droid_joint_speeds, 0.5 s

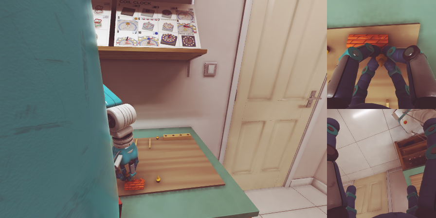R joints 15 146 8 98 -30 102 106, 273 -390 1393, 0 0 -100, 0 100 0, 126, tips 0 -73 123, 72 0 123, 0 72 123, -72 0 123. L joints -7 90 -44 139 48 -59 76, 167 402 862, 0 0 -100, -95 -30 0, 9, tips 0 11 123, 11 0 123, 0 -12 123, -11 0 123. Torso joints 543. Base. Head 60 16. Camera 123 81 1185, 49 83 -27, 86 -51 0

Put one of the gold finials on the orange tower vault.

[0.00, 0.00, 0.00, 0.00, 0.00, 0.00, 0.00, 0.00, 0.000, 0.000, 0.000, 0.000, 0.000, 0.000, 0.000, 0.000, 0.000, 0.000, 0.000, 0.000, 0.00, -0.08, -0.03, -0.07, -0.05, -0.01, -0.03, 1.00, 0.000, 0.000, 0.000, 0.000, 0.000, 0.000, 0.000, 0.000, 0.000, 0.000, 0.000, 0.000, 0.000, 0.000, 0.000, 0.000, 0.00, 0.00]
